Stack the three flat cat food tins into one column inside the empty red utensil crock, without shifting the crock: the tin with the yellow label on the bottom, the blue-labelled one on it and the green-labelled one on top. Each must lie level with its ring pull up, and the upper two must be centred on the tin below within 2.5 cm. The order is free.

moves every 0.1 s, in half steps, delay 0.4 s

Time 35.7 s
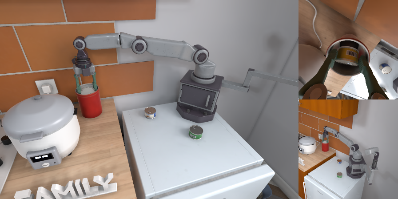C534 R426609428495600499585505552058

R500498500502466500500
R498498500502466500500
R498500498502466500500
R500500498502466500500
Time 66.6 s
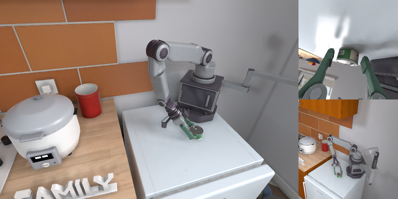C534 R557651403566574490515500599074

hold
hold
R500490500
R498476502500500502500
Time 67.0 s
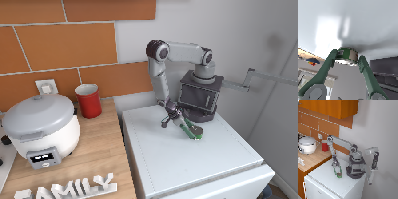C534 R557651403566574490515500599057

R491450503499500504500
R481428505501498508500
R462418510500496510500
R445420513500496512500
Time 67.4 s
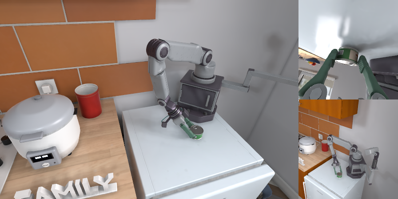C534 R557650403566574490515500599057

R433426515500496514500
R426434516499496516500
R418438517499496516500
R416444517501496516500
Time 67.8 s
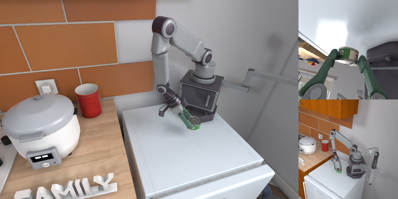C534 R551634404561579491513502599057

R412448518501494518500
R410450518501494520500
R408452517501496520500
R406454517501496518500
